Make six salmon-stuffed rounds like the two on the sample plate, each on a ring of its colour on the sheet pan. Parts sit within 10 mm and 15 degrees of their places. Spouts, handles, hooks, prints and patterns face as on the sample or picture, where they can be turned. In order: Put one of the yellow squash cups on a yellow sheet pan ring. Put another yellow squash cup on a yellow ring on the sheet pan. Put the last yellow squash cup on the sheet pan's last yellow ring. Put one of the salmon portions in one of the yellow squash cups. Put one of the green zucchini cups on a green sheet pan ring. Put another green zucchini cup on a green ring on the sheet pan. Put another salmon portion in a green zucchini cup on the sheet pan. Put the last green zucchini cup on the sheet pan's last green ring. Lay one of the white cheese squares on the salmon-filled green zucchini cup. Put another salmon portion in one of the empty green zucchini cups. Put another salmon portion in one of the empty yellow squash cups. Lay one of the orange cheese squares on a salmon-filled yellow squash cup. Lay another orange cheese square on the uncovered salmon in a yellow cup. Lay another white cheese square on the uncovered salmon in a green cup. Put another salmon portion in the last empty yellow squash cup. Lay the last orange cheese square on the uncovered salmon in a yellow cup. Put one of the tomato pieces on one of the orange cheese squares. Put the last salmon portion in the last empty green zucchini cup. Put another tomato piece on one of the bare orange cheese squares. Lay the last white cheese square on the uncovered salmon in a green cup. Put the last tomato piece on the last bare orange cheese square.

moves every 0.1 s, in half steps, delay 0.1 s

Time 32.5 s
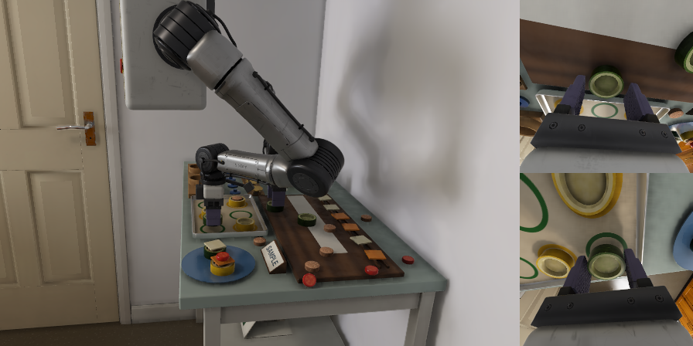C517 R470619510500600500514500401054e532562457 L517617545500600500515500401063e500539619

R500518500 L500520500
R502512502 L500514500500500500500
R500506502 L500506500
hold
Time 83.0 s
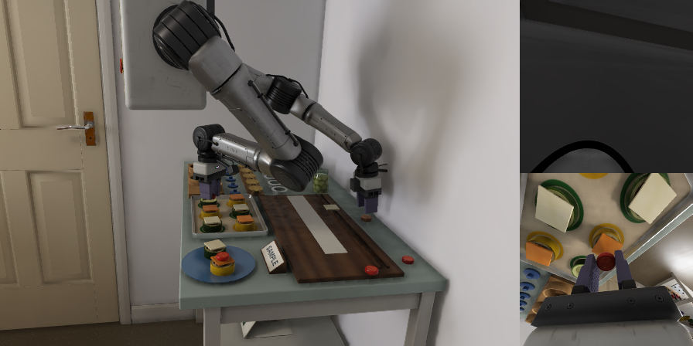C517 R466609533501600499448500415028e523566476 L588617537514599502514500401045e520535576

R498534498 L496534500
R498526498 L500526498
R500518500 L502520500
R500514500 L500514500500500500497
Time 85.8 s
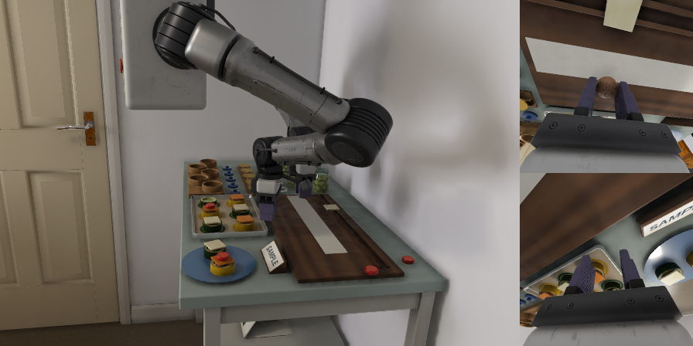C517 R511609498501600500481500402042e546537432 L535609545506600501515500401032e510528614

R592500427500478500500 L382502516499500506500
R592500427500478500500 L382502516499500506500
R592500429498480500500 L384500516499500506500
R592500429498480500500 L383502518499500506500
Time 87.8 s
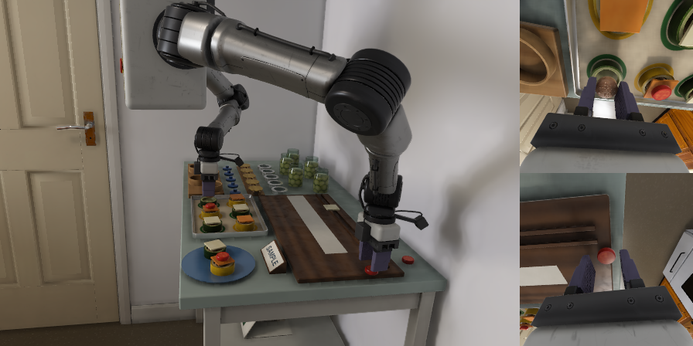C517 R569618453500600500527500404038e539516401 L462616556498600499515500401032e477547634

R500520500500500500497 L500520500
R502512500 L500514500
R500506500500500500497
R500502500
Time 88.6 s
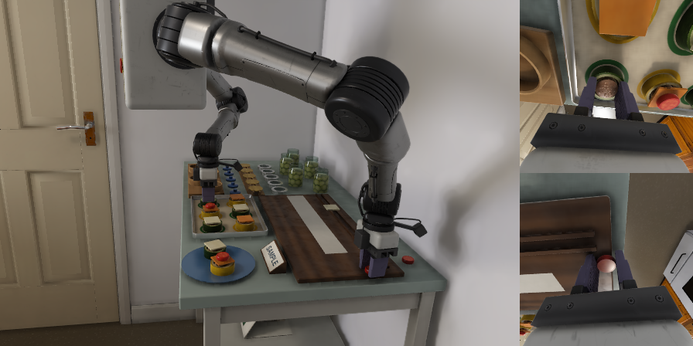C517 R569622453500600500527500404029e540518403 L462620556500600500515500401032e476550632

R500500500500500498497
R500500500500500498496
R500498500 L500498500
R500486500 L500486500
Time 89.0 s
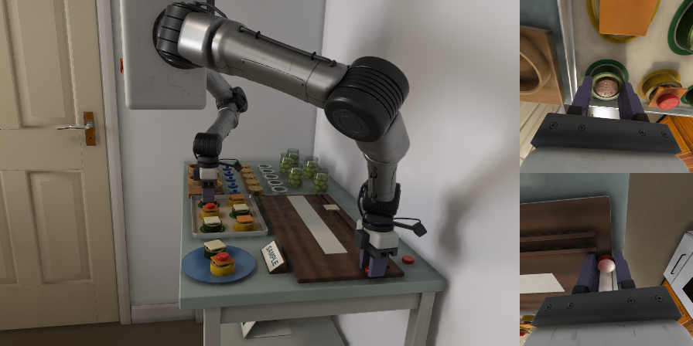C517 R569622453501600500527500404026e540518403 L462620556500600500515500401043e476549633

R498470502 L504470498
R487456509 L523460496
R474450521 L547458497500500500510
R453456541 L575466494
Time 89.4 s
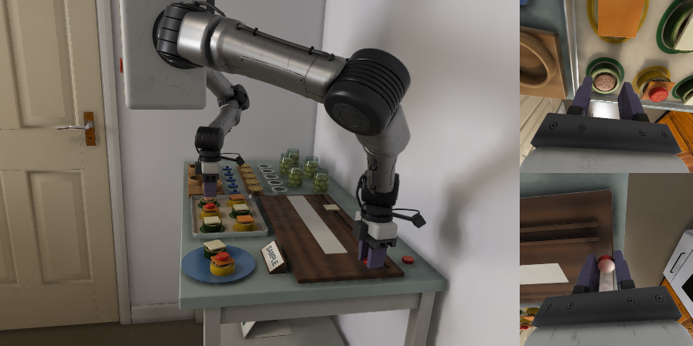C517 R567615454501600500527500404026e539516400 L465614555500600500515500401043e477547633

R434468555 L595478492500502500500
R421482564e514504522 L608490491
R416492568 L611496492
R416498570 L613498492
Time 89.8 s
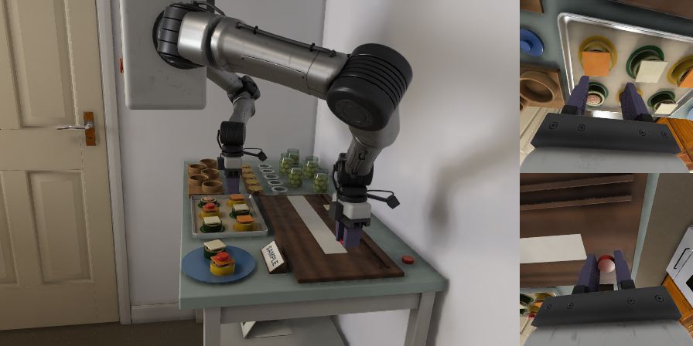C517 R553609466501600500527499404026e540514401 L484610554500600500514500401053e487540632

R414500569 L611498492
R416500570 L611500492
R416502570 L611500492
R416502568 L612500490
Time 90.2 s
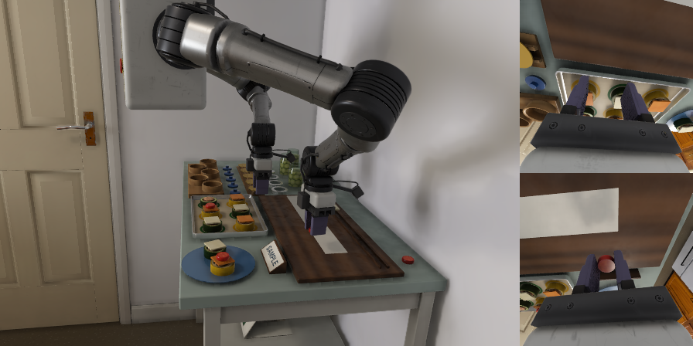C517 R536609480501600500527499404026e543520409 L507610552500600500514500401053e496533628

R416500568e517540568 L612500490500502500500e544476466
R416500570502500502500e516542576 L611500492
R416502570 L613498492
R416502568 L611500492
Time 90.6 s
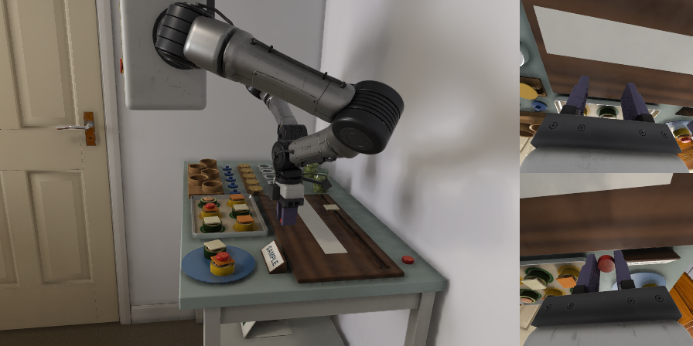C517 R519609494500600500527500404026e547528423 L530610550499600500513500401053e504529621

R416500568 L609502491
R419500566 L606504491
R423500562 L600508490
R436500552 L579516492
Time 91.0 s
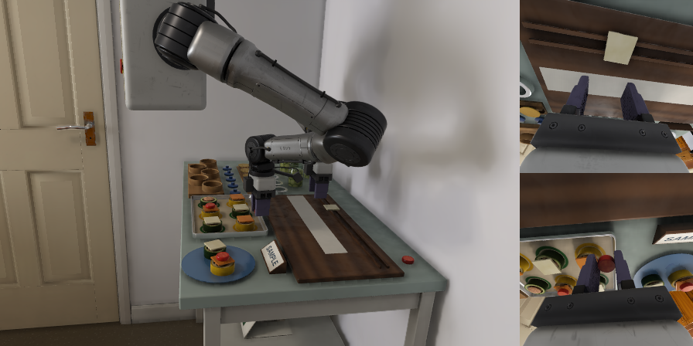C517 R502610508500600500527500404026e547539441 L553610548499600500513500401053e511528611

R454500539 L555520494500502498500
R474500521 L526516499
hold
L502502500
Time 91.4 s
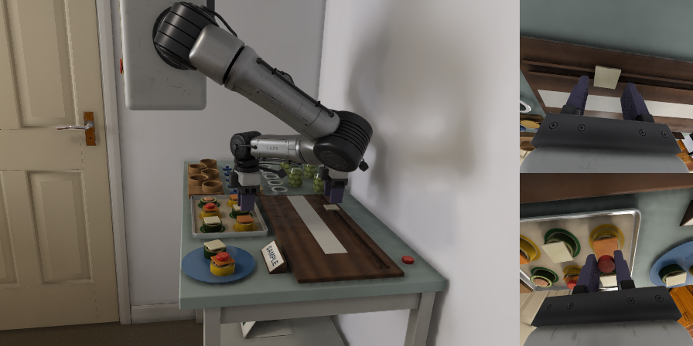C517 R493610514500600500527500404026e544546452 L563613548500600500512500401053e515530603

L500500500
hold
hold
R500516500 L500514500500500500497
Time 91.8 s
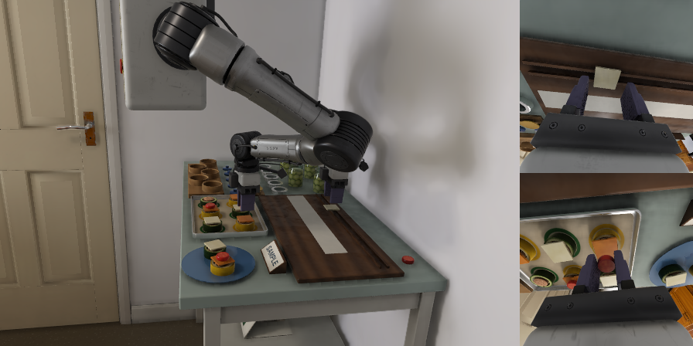C517 R493610514500600500527500404026e544546452 L563613547500600500512500401053e514530603

R502530500 L500528500500500500496
R500534500 L498534500
R500526500 L500528498
R500518500 L500520500
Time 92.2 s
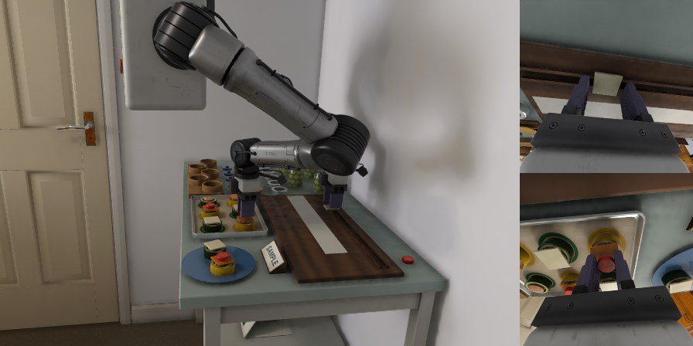C517 R493615514500600500527500404026e543548452 L563618547500600500512500401049e514533601

R500512500 L500514500500500500497
R500508500
hold
R500500500
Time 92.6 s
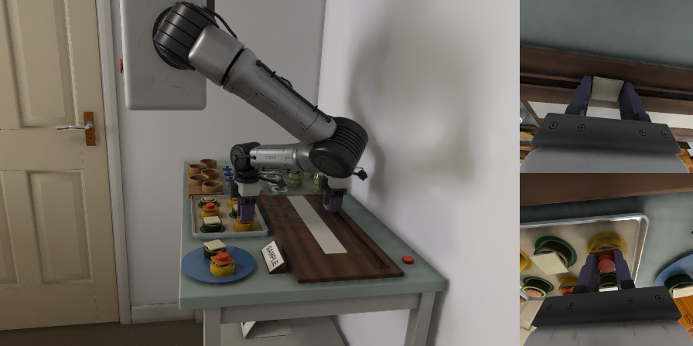C517 R494617514500600500527500404026e542549452 L563621547500600500512500401046e514535600

R500500500500500500513 L500500500500500500497
L500500500500500500496
hold
L500500500500500500497
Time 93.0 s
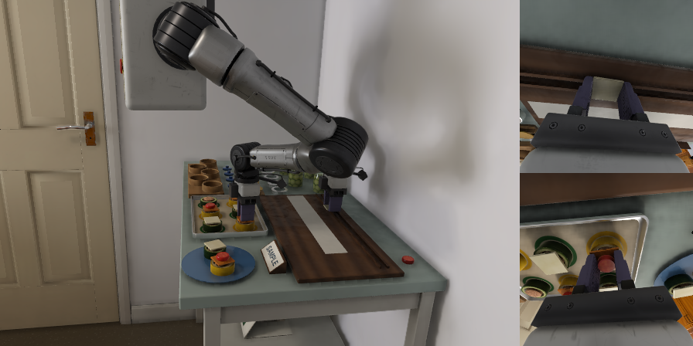C517 R494617514500600500527500404026e542549452 L563621547500600500512500401042e514535600

hold
hold
R500496500 L500498500500500500496
R500484500 L500488500500500500509
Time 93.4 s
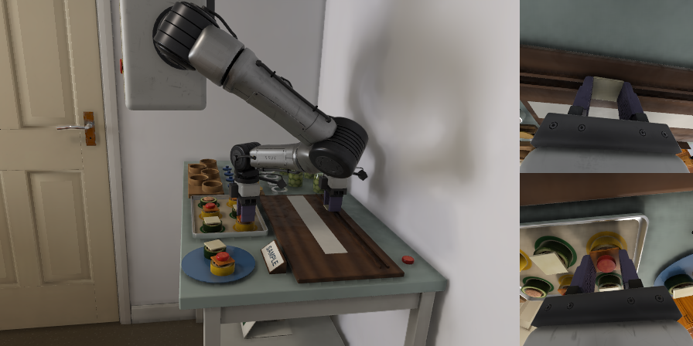C517 R494617514500600500527500404039e542549452 L563621547500600500512500401041e514535600

R502468498 L498474500
R517454494 L486460503500498500500
R536448486498502498503 L465454504500496500500
R565464475 L439460506500496502500
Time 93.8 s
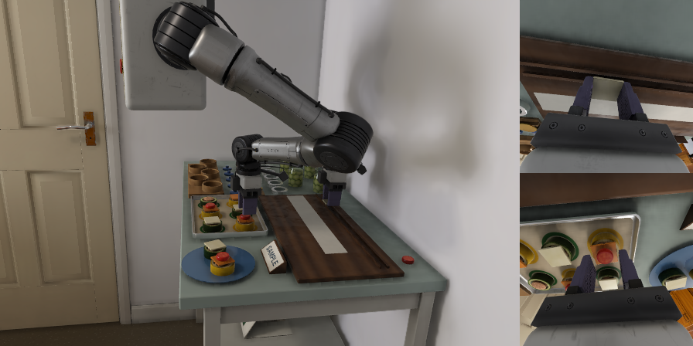C517 R496610514500600500527500404039e544546451 L561615548500600500513500401041e514532602

R588486463500504500500 L419472506
R605498455 L405486506500496502500
R609500453500504500500 L401494508500496502500
R609500455500504500500 L398498509500496502500
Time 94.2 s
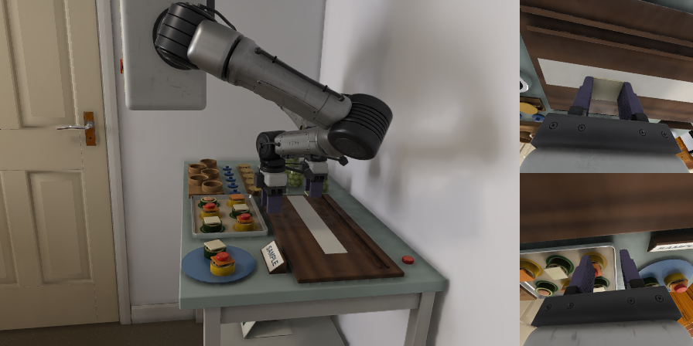C517 R514607506500600500525500403042e548535439 L544609549500600500516500401042e510528613

R609500455500504500500 L400500510500496504500
R609500453500504500500 L401502508500496504500
R609500453 L401502508500496502500
R609500453500504500500 L398502509500496502500
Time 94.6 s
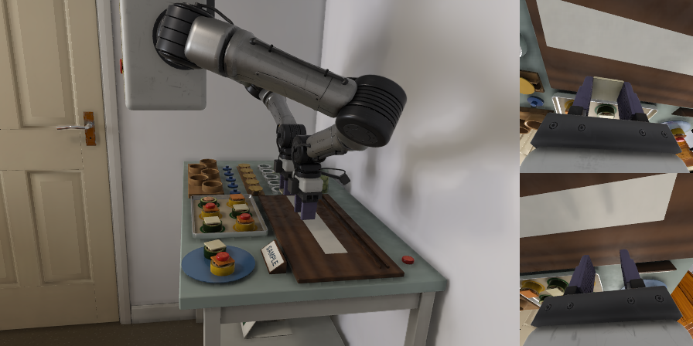C517 R536607497500600500522500402042e549526425 L524609551498600499519500402042e504530621

R609500455 L398500509500496502500
R609500455498504498500e498472478 L400500510500496502500
R607500455498504498500e499478486 L401500508500496502500
R609500453500504500500e499482488 L401502508500496502500
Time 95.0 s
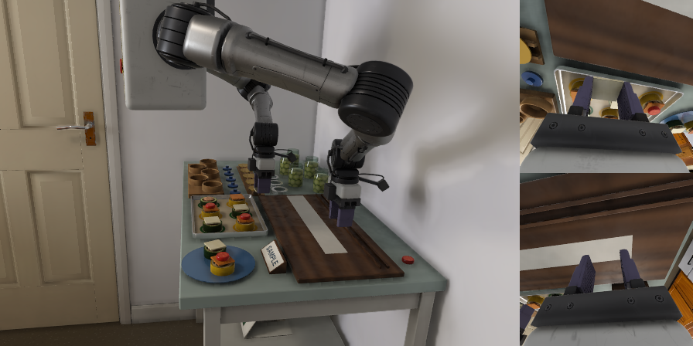C517 R559607487500600500520500402042e548520418 L503609552497600499522500402042e496533628

R609500453500504500500e501488494 L401502508500496502500
R609500455500504500500 L400500510500496502500
R605502457500504500500 L400500510500496502500
R595520462 L403502508500496502500
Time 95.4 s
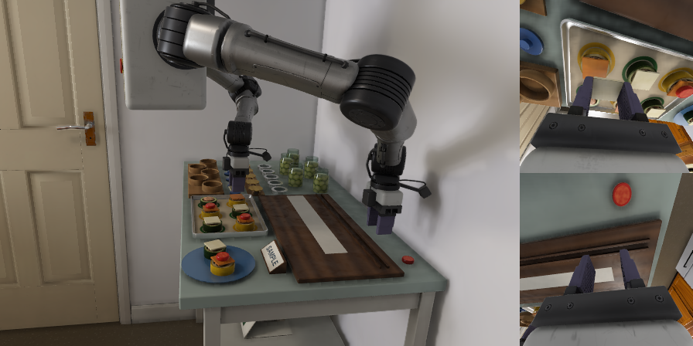C517 R581607478499600500517500401042e548517417 L482609554496600499524500403042e488538632

R576538468500502498500 L409504507500496502500
R546554481500502498500 L425506506500496502500
R519554492498502498500 L443508506e473518505
R502538498 L470506503
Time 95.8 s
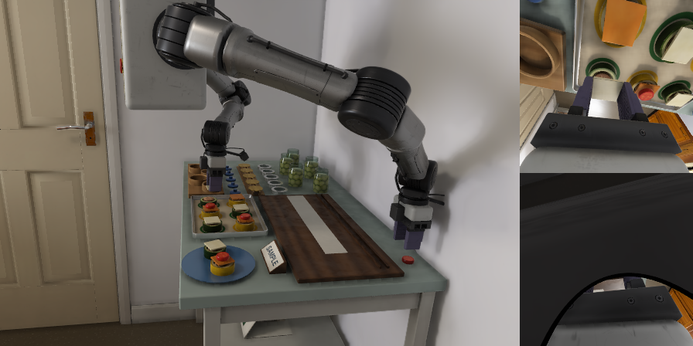C517 R595615472500600500515500401042e549522422 L465610555495600498527500404042e478544635

hold
hold
hold
R500516502500500500497 L502516500500500500509
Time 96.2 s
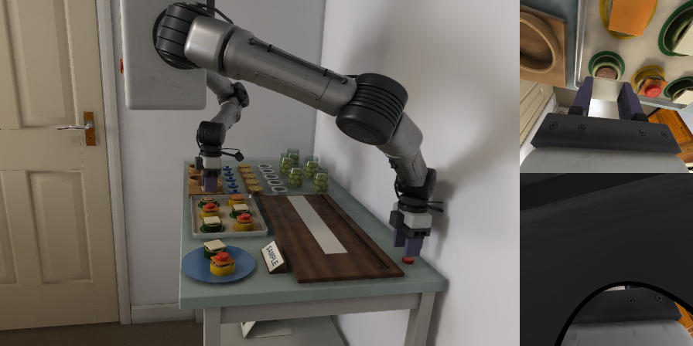C517 R595618472500600499515499401042e548525424 L463611556495600498527500404042e477546635

R502528502502500500496 L502530500
R500534502 L500534500
R500528500500500500500 L500526500
R500520498498500500497 L500518500
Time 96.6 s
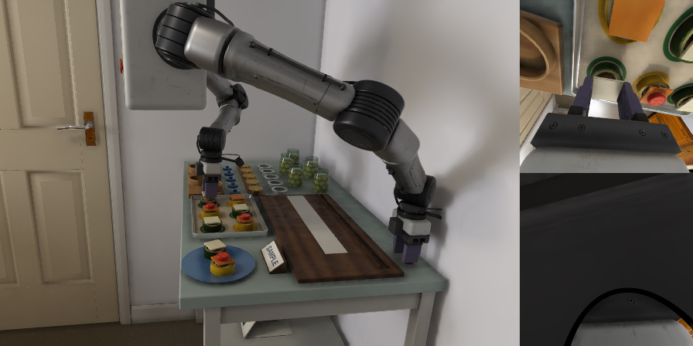C517 R595623473500600500515500401038e548528426 L463616556495600498527500404042e476547634

R500514500 L500514500
R500506500500500500497 L500508500
L500502500
hold
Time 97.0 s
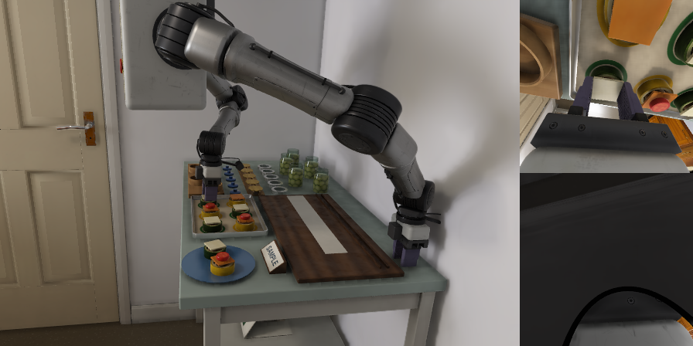C517 R595626472500600500515500401032e548530428 L463619556495600498527500404042e476548634

R500500500500500500497 L500500500500500500510
hold
hold
hold
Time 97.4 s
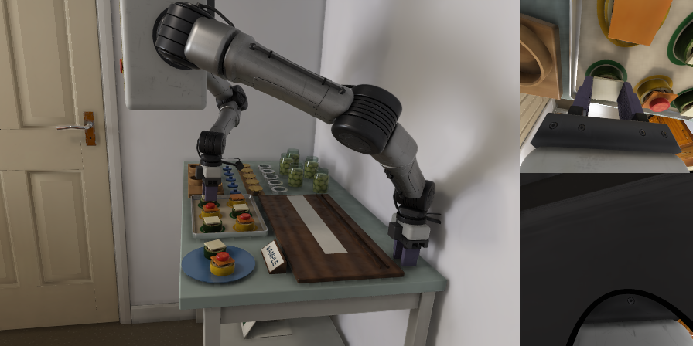C517 R595625472500600500515500401029e548530428 L463618556495600498527500404042e476548634

R500500500500500500497
R500500500500500500496
R500498500 L500498500
R500484500 L500492500
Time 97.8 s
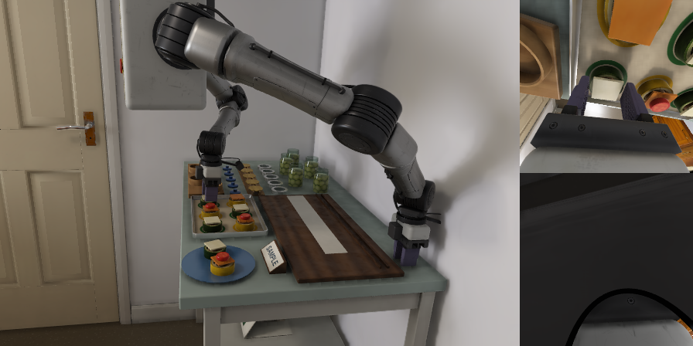C517 R595625472500600500515500401027e548530428 L463619556495600498527500404052e476548634

R498468502 L500484500
R491448509 L504476502
R476438518 L507470507500500500508
R452440537 L521470510
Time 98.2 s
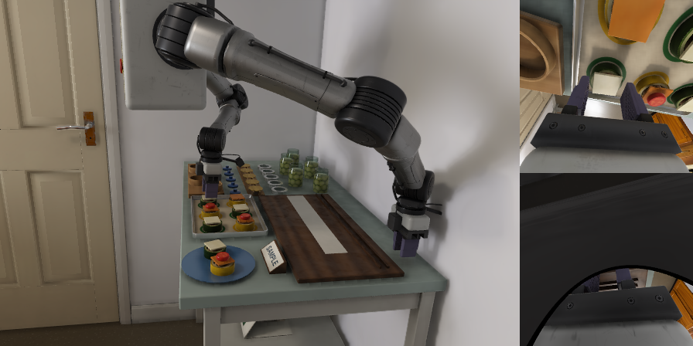C517 R594618473500600500515500401026e548526425 L463615556495600498527500404052e476547634

R430454555 L533474512
R412474569e508480505 L542478519500500498500
R408488573e508490517 L541480526
R406496575 L539480534
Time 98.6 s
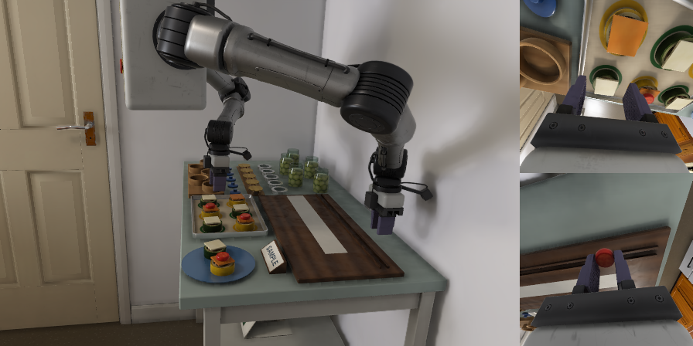C517 R579610485500600500515500401026e549520422 L470610559496600498527499404060e478541637

R406500575 L536482538
R406502575 L532484542502500498500
R404502574 L528484543
R404500572 L521484546500500498500
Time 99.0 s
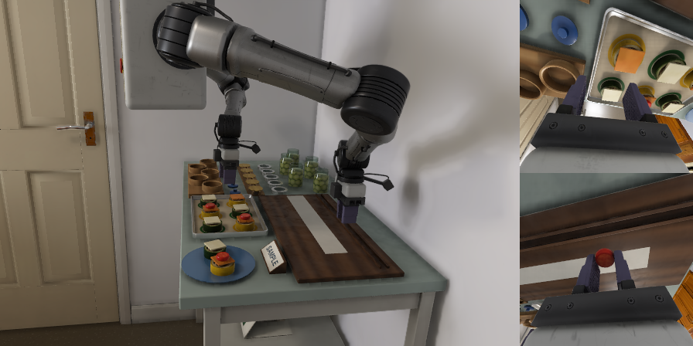C517 R560609500500600500515500401026e551521429 L477606567497600499527500404060e476532643

R404500572 L519482548
R406500575 L519482548e473454527
R406500575 L523484547500500498500
R406500575 L529486545
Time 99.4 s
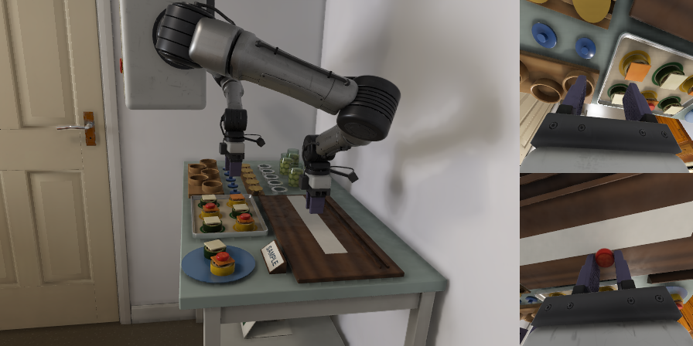C517 R540609515500600500515500401026e552526440 L481602577497600499527500404060e470523650

R406500575 L532486542
R406502573 L534486540
R408500573 L534486540502500498500
R406500573 L534488542
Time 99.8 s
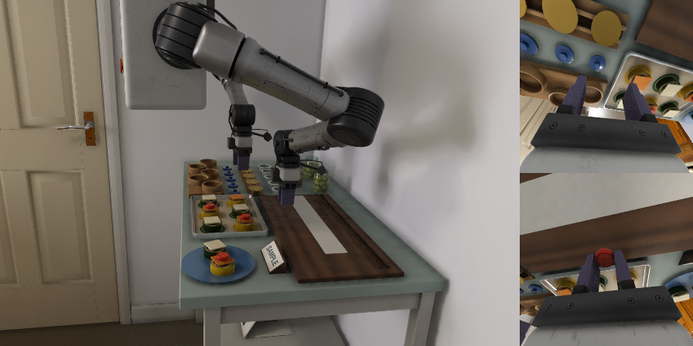C517 R521609530500600500515500401026e550533457 L488599585498600499527499404060e465516654

R406500575 L534488540
R406500575 L536486540
R406500573 L534486540500500498500
R408500571 L534488540
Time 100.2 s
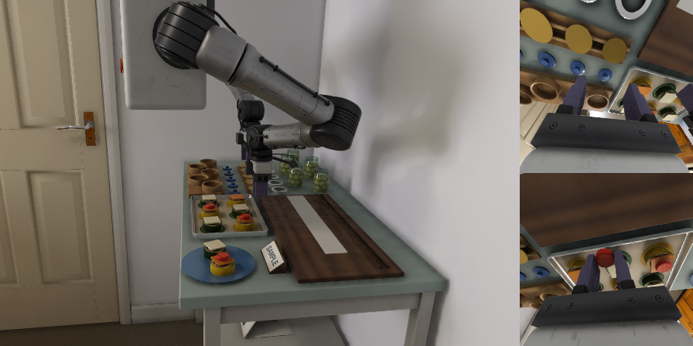C517 R501609545500600500515500401026e544540476 L495597594499600500527500404060e462511656

R413502565 L530488537
R430500555 L527490531
R447500541 L520492522500500498500
R472500521 L511496511
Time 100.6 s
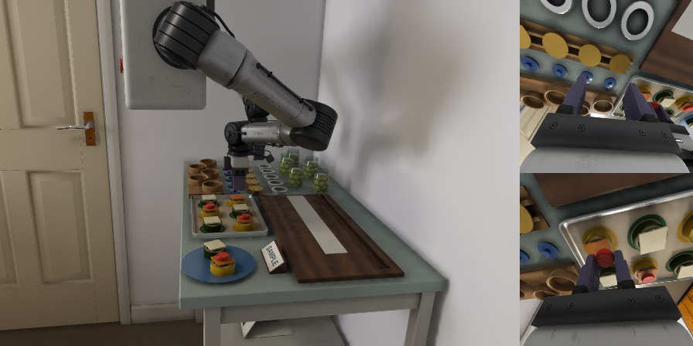C517 R485609557500600500515500401026e534545493 L501595601499600500527500404060e459507657

R489500507
hold
hold
hold
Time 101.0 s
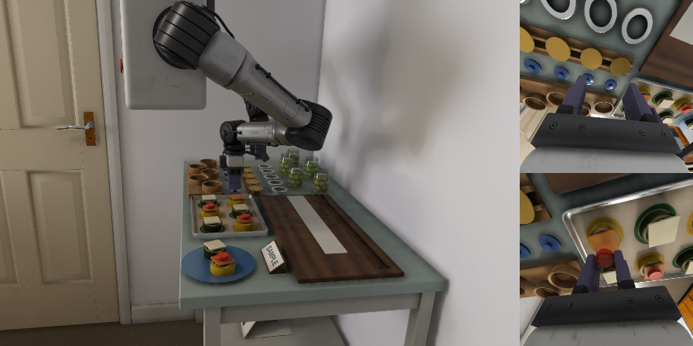C517 R483610559500600500515500401026e531546496 L502594602500600500527500404060e458507657

hold
hold
R502500498
hold
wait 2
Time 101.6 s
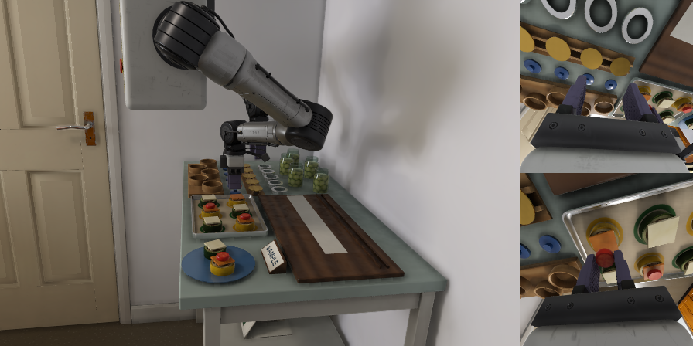C517 R483610559500600500515500401026e532546496 L502594601500600500527500404060e458507657

R500514502
R502528502
R500534500
R500528500
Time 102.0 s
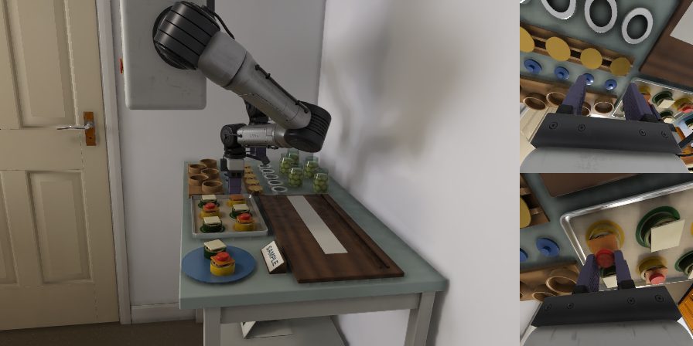C517 R483613559500600500515500401026e531547496 L502594601500600500527500404060e458507657

R500520500
R500512500500500500513
R500506500
hold
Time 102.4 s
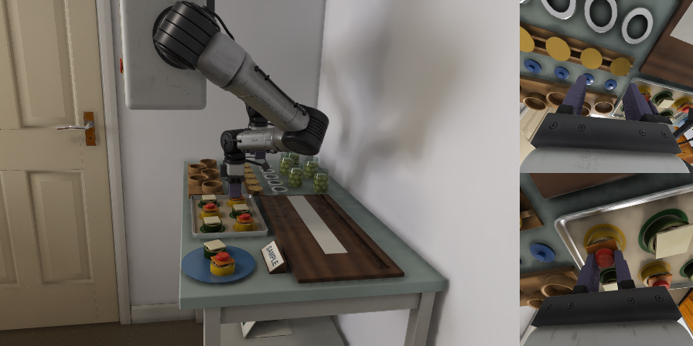C517 R483617559500600500515500401026e530549496 L502594601500600500527500404060e458507657

hold
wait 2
R500498500
R500490500
R500476500
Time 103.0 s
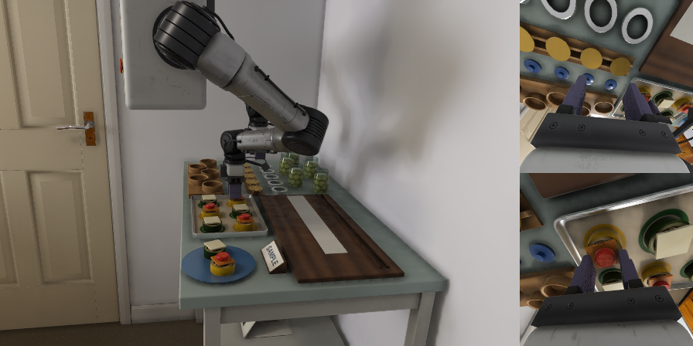C517 R483617559500600500515500401039e530549495 L502594601500600500527500404060e458507657

R500462500
R500448500500500500521
R500438500
R502430500
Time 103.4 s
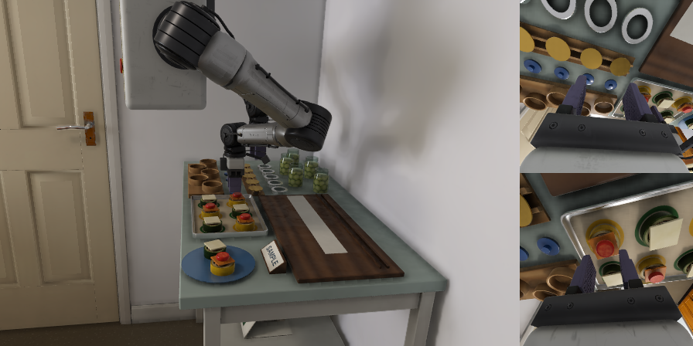C517 R483610559500600500515500401039e532546496 L502594601500600500527500404060e458507657

R500440500
R500454500
R498476500
R500490500
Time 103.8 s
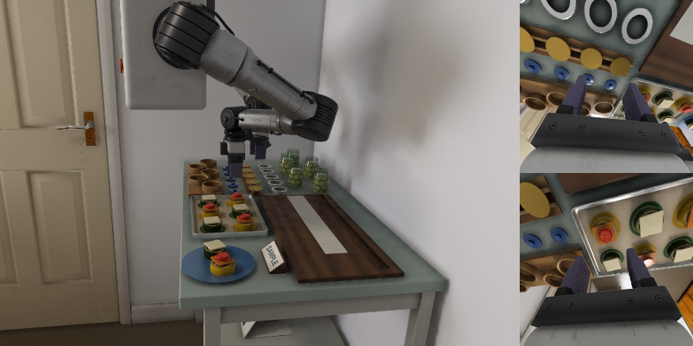C517 R483598559500600500515500401060e535540497 L502594601500600500527500404060e458507657

hold
hold
hold
hold
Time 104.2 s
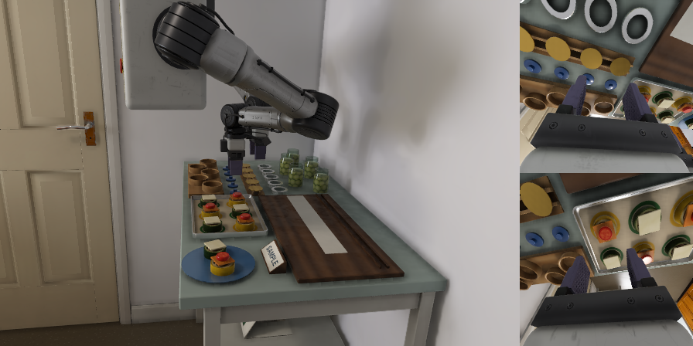C517 R483596559500600500515500401060e535539497 L502594601500600500527500404060e458507657

hold
hold
hold
hold
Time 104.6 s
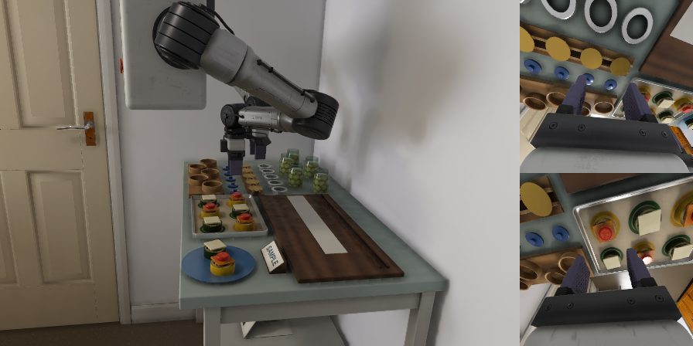C517 R483596559500600500515500401060e535539497 L502594601500600500527500404060e458507657

hold
hold
hold
hold
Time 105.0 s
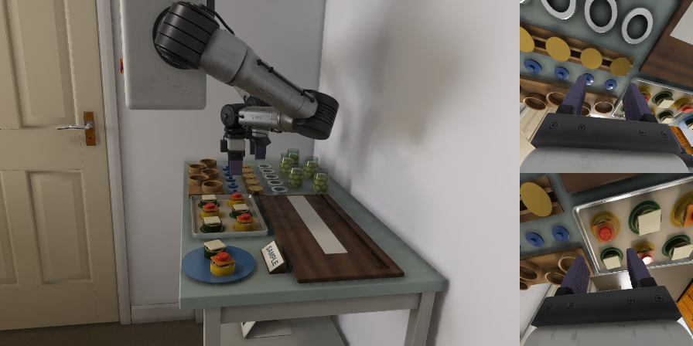C517 R483596559500600500515500401060e535539497 L502594601500600500527500404060e458507657

done
